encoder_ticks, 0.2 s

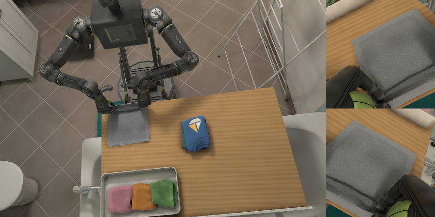R joints 81 41 -79 106 74 -79 69, 475 -99 903, -33 22 -92, 94 3 -33, 0, tips 15 35 125, 21 50 125, 4 51 126, -12 47 122, -28 49 110. L joints 69 32 -64 106 63 -92 74, 466 60 904, -32 -24 -92, -94 -3 33, 0, tips 18 -38 126, 22 -53 126, 8 -51 126, -13 -47 121, -28 -49 109. Torso joints 359. Base. Camera 1077 297 2248, -38 -7 -92, 8 99 -11
2969,2513,1151,3249,2885,1154,2833,0,15,35,125,21,50,125,4,51,126,-12,47,122,-28,49,110,2838,2408,1320,3257,2770,1003,2889,0,18,-38,126,22,-53,126,8,-51,126,-13,-47,121,-28,-49,109,359,0,0,2048

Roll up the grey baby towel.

2979,2474,1157,3154,2958,1114,2778,0,20,77,103,18,27,114,5,39,119,-12,47,122,-28,50,110,2854,2379,1330,3165,2836,977,2844,0,21,-81,102,18,-29,115,5,-39,120,-13,-47,121,-28,-49,109,359,0,0,2048
